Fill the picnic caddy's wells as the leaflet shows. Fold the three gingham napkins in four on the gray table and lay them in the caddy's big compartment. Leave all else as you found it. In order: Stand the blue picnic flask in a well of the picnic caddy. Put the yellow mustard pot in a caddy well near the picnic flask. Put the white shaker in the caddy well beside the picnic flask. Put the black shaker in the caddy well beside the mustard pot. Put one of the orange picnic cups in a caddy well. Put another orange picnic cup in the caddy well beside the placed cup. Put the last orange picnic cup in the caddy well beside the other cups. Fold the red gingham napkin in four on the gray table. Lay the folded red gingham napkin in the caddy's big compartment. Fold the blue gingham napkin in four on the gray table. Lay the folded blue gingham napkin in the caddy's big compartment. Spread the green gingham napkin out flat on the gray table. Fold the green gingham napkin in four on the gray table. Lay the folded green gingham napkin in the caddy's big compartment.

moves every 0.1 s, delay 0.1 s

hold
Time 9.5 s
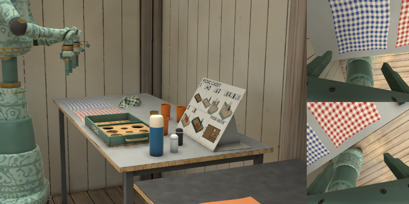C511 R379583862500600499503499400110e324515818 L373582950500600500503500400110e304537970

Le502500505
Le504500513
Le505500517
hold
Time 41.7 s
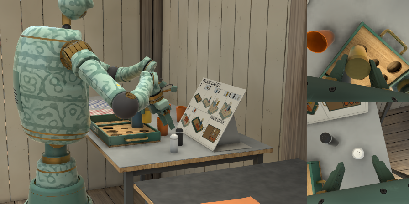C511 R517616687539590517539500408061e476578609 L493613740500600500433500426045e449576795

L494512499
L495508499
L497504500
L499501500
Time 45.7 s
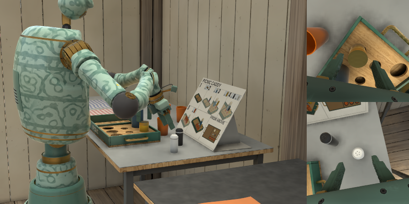C511 R517616687539590517539500408061e476578609 L490619740500600500432500427063e446581795

L513464507499496499500
L522468511498494499511
L529472515497491498500
L525481514498492497500
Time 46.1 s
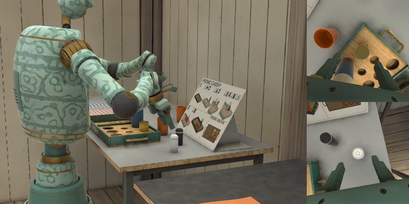C511 R517616686540590517539500408061e476577609 L495604743501600499436500423075e451569798

L512491508499496498500
L502498502
hold
hold
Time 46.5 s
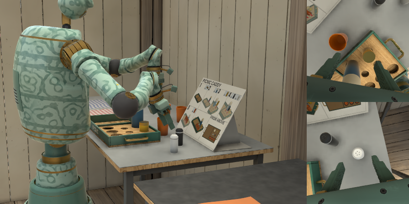C511 R517616687539590517539500408061e476577609 L502599747503600497441500419075e452566799

hold
hold
L499500499
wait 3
L507498512499495498504e497505504
L515496525497489496507
L515496536497485494500
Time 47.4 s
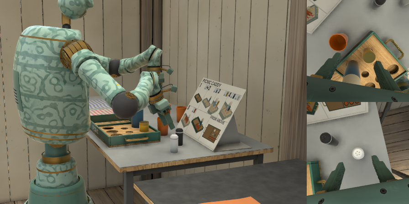C511 R517616686539590517539500408061e476577609 L503599748505600497443500418075e452567799

L512495542497484494500
L508496546497484493500e481508526
L507497549497484493503e479510526
L506498549498484492500e478509525
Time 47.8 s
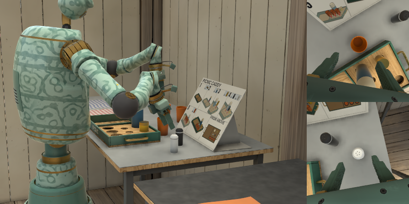C511 R517616686540590517539500408061e476577609 L509597768516598494466499406085e443570812

L505499547499484492500e479508522
L504499544499485493500e480508519
L503501543499486493500e480508516
L502503542500486492500e479509515
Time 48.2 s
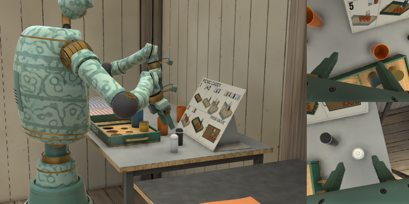C511 R517616687539590517539500408061e476578609 L511597786527596496486499401085e436573818

L501504542500486492500e478510514
R500503500 L501506542500486492500
R502505501500500500497 L501507542501486492500
R503509501 L500509541502487492500
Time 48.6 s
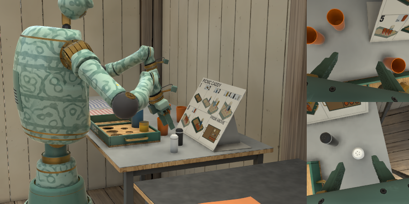C511 R517616687540590517539500408061e476578609 L511599804538593502507499400085e427577824

R504513502 L499510540502487492500
R506516502 L500510538502488493500
R507518503500501500497 L500510536502489493500
R507519503 L501511532502490494500
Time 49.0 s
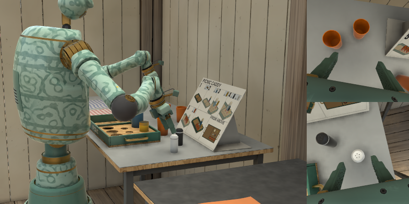C511 R520622687539590517539500408058e475580610 L511603822546588512526500403085e419580828

R507518503500500500500 L500512529502490496500
R506516502 L501515526502491496500
R505514501 L502517524502492497500
R504511501 L502517520501494497500
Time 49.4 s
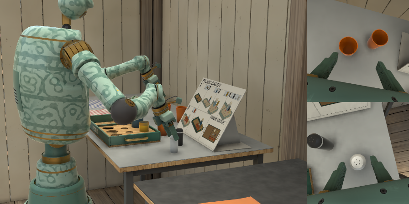C511 R523630689539591516538500408055e474584613 L512608834550584521539500408085e414582829

R503507501500500500497 L502514514501496498500
R501503501 L500508507501498499500
hold
hold
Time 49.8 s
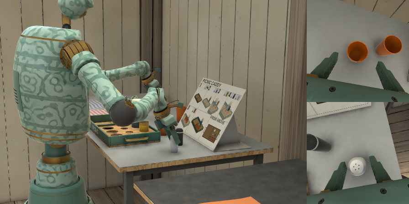C511 R524633689539591516538500408052e474586614 L512615841551582526545500411085e413584828

hold
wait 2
R499499500500500500493
L500499500
hold
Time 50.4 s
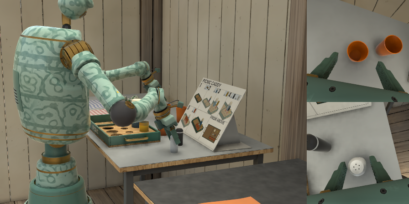C511 R524633689539591516538500408045e474586614 L512615841551582526545500411085e413584828

R500500499500500499493
hold
R500500500500500500493
hold
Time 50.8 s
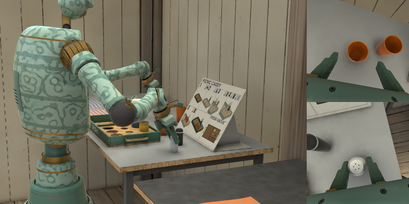C511 R524633689540590516538500408033e474586614 L512614841551582526545500411085e413584828

R499500500500500500493
hold
hold
R500500500500500500504
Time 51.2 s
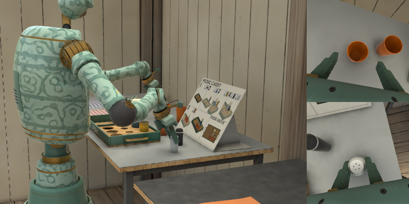C511 R524633689540590516538500408033e474586614 L512614841551582526545500411085e413584828

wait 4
R499495500
R498489501
R497482502500499500500
R496478503
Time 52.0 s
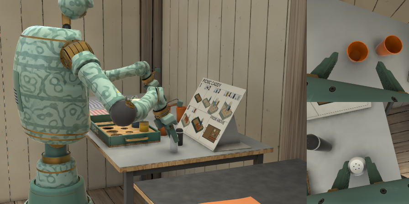C511 R523630689540590516538500408033e475584614 L512614841551582526545500411085e413584828

R495477503
R494478504500499500500
R489481506500497500500
R484484508500496500500
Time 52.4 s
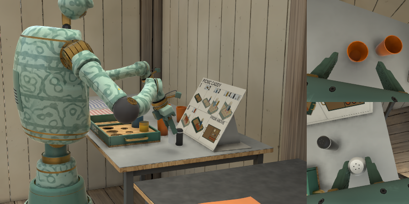C511 R522622691539590517540500408033e477582614 L512614841551582526545500411085e413584828

R477486512500495500500
R471487517500493500500
R466489520500491501500
R464490522500490501500
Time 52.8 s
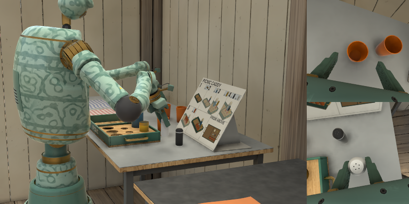C511 R512616696538590520547500412033e479582615 L512614841551582526545500411085e413584828

R464492524500491500500
R466495526500491500500
R468497528500491500500
R469498530500491500500
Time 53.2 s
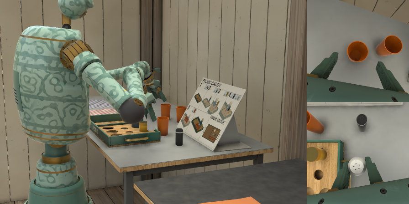C511 R497612706535590525558500419033e482586624 L512614841551582526545500411085e413584828

R469499532500492500500e505515538
R468500534500492501500e503515542
R469500536500491501500
R471499537500492500500
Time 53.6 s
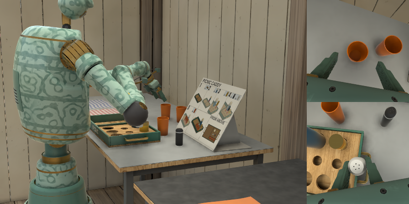C511 R484612719531591529568500427033e484592640 L512614841551582526545500411085e413584828

R475499535501493500500
R479499533501494500500
R483500531500495500500e495505534
R487501530500496500500e493505532
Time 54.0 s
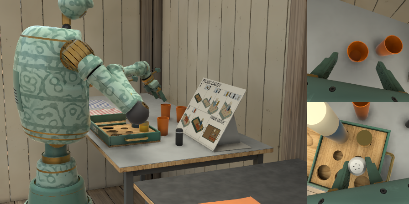C511 R473612734528590532575500434033e485594658 L512614841551582526545500411085e413584828

R489503528501497500500e492505527
R490504525501497500500e492505523
R491505520e492504518
R493506515e492504512
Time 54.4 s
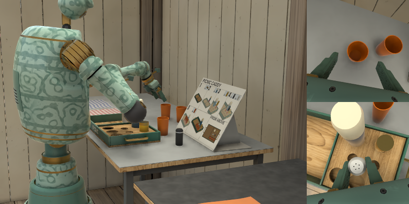C511 R468614747527590533579500438033e482596670 L512615841551582526545500411085e413584828

R496509510500499500500
R498511506
R499511503
R499509502
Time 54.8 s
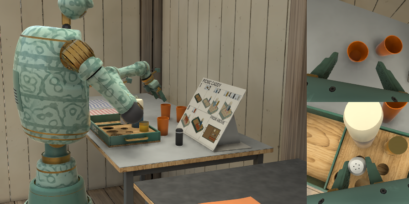C511 R466618752526591533579500439033e479598673 L512614841551582526545500411085e413584828

R499505501
hold
hold
R501502499
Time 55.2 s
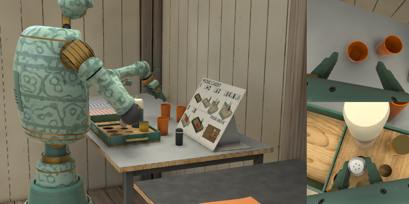C511 R466620752526591534580500439033e478599673 L512614841551582526545500411085e413584828

R502504500
R502506500
R500506500
R500506500
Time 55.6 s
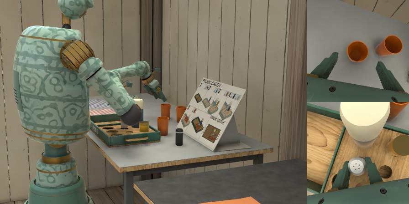C511 R467623752526591534579500439033e478599672 L512614841551582526545500411085e413584828

R499506499
R500505499
R500503500
R500501500
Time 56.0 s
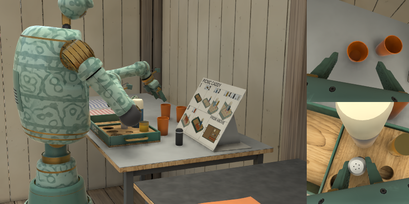C511 R467625752526591534580500439033e477600671 L512614841551582526545500411085e413584828

hold
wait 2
R499502500
R499506500
R500510499
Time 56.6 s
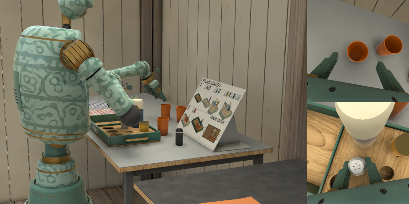C511 R467626752526591534580500439033e477600671 L512614841551582526545500411085e413584828

R500512499
R500511500
R499508500
R499504500
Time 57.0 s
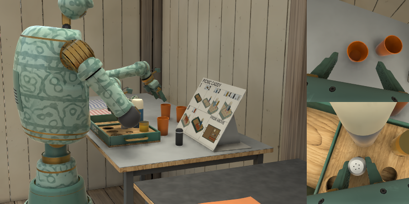C511 R467630752526591534579500439033e476601669 L512614841551582526545500411085e413584828

hold
hold
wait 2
R500501499500500500519
hold
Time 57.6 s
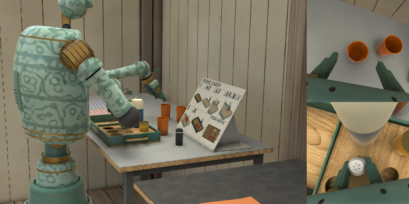C511 R467631752526590534580500439033e476601669 L512614841551582526545500411085e413584828

R500500500
hold
R499498500
R499494499
R498488498
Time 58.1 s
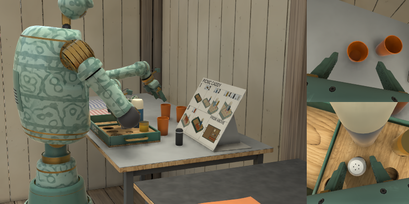C511 R467631752526590534580500439052e476601668 L512614841551582526545500411085e413584828

R497481497
R497476497
R497476496
R498479496
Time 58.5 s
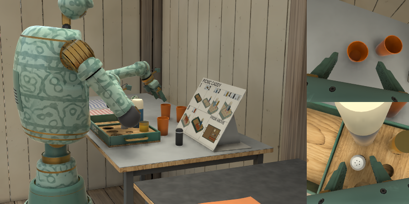C511 R466624751526590534580500439052e476601670 L512614841551582526545500411085e413584828

R500487497
hold
hold
hold
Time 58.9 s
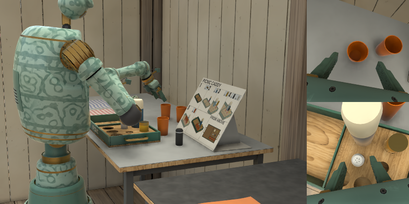C511 R465618750526590534580500439052e477599672 L512614841551582526545500411085e413584828

R499500500
hold
R499501500
hold
R499500499
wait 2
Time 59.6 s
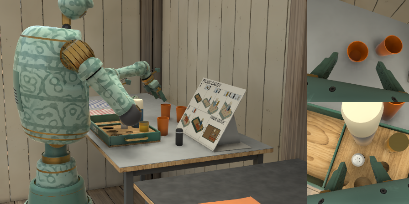C511 R465619750526590534580500439052e477600672 L512614841551582526545500411085e413584828

R503495494500501500500
R507491487
R511490480500502500500
R516490474500504500503
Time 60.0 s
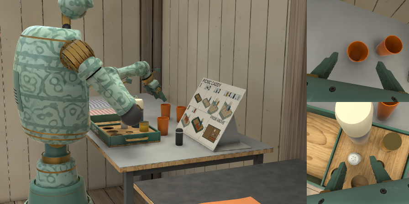C511 R467616746526590534579500439052e478599670 L512614841551582526545500411085e413584828

R519491470500504500500
R521493468500504500500
R521496469500505500500
R522497471500505500500
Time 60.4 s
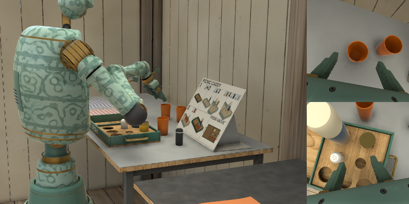C511 R477613732528590532574500433055e484595654 L512614841551582526545500411085e413584828

R523498474499505500500e500495470
R525500477499505500503e498496472
R528501479500506500500
R532501479500506500500
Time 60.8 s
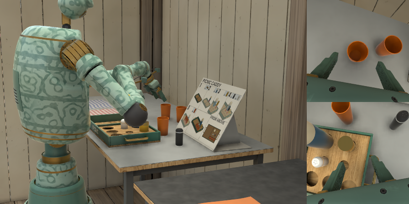C511 R486613723530591530570500428058e484594644 L512614841551582526545500411085e413584828

R535501480500506500500
R536501482500507499500
R536500485500507499500
R536500488500506500500
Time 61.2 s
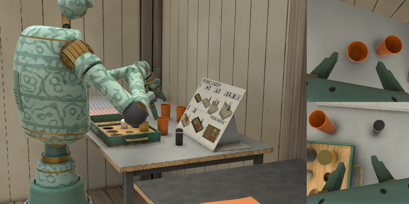C511 R503613714533590526562500421058e484589633 L512614841551582526545500411085e413584828

R534501491500505500500
R531503494500505500500
R529507498500504499500
R529512501500503499497e498506507
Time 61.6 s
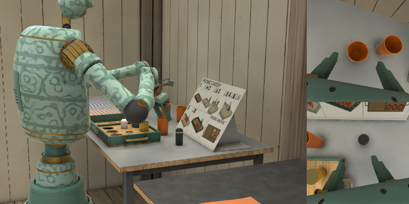C511 R516614712535591524556500417058e485587631 L512614841551582526545500411085e413584828

R525518503500502500497
R522522504500502500500
R517522505
R512522506
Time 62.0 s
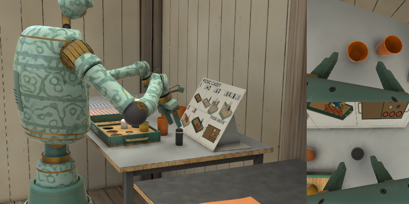C511 R526622713535591523554500416055e484590634 L512614841551582526545500411085e413584828

R508521506
R507520505500500499497
R505516504
R503511503
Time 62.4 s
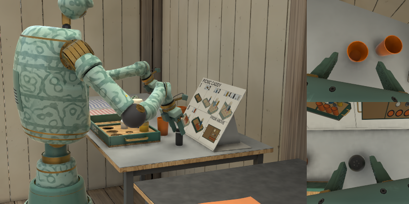C511 R530631716536591523554500416052e482593638 L512614841551582526545500411085e413584828

R501505502
hold
hold
R499499500500500500493
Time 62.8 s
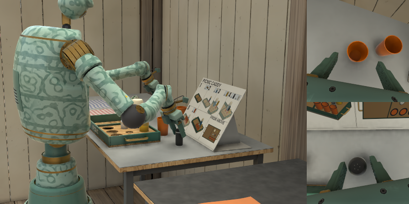C511 R531633716536590523554500416052e482594639 L512614841551582526545500411085e413584828

hold
R500499500500500500493
hold
R499500499500500500493
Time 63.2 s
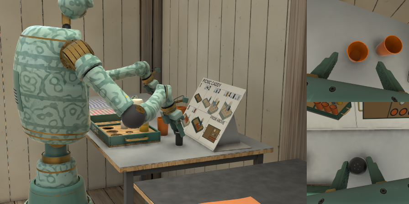C511 R531633716536590523554500416038e482594639 L512614841551582526545500411085e413584828

R499500499
R499500500500500500493
R500500500
hold
R500500500500500500504
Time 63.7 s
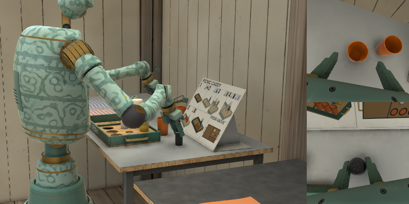C511 R531633716536590523554500416033e482594639 L512614841551582526545500411085e413584828

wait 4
R499495500
R498490499
R498483499500499500500
R496478499
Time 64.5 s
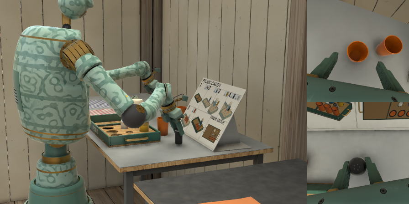C511 R530631716536590523554500416033e482593638 L512614841551582526545500411085e413584828

R495476499500499500500
R493477499500499500500
R487479501500498500500
R478482502500496500500
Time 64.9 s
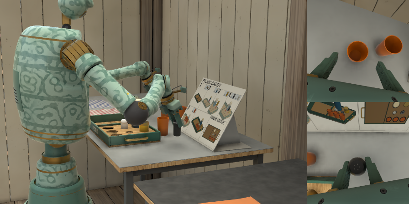C511 R528621716536590524555500417033e485590638 L512614841551582526545500411085e413584828

R467483505500494500500
R460484507500493500500
R457488509500493500500
R458492510500493501500
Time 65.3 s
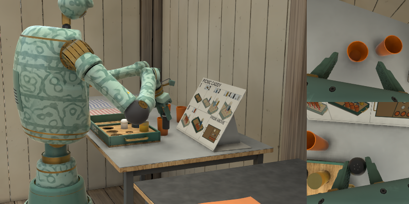C511 R511613719534590527563500423033e485589637 L512614841551582526545500411085e413584828

R460496512500493501500
R463499513500493500500
R463500515500494500500
R464500515500494501500
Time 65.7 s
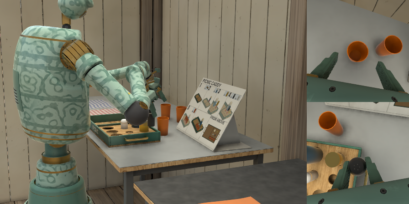C511 R497613723531590530570500428033e485591640 L512614841551582526545500411085e413584828

R466501516500494501500e497509521
R469502515500494500500e496510521
R473502513500495500500e496508518
R478502511500496500500
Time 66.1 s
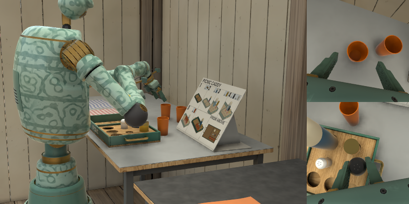C511 R483613729528590532576500435033e484595648 L512615841551582526545500411085e413584828

R483505509500497500500
R486508508500498500500
R489512506500498500500
R490514505500498500500
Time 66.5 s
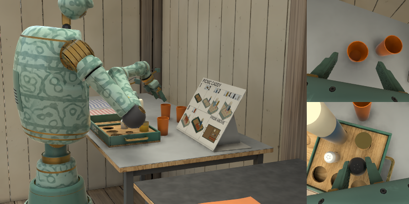C511 R476617734527590533578500438033e481598653 L512614841551582526545500411085e413584828

R492512504
R495508502500499500500
R498504501
R499501500
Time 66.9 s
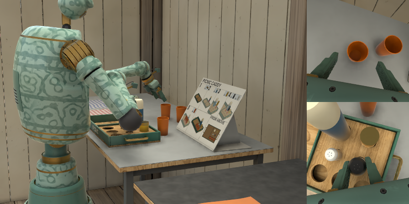C511 R474621735526590534579500439033e478600653 L512614841551582526545500411085e413584828

hold
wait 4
R501499500
hold
hold
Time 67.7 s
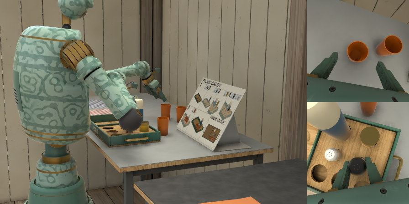C511 R474621735526590534579500439033e478600653 L512614841551582526545500411085e413584828

hold
R499502500
R499505500
R499506500
R500506499
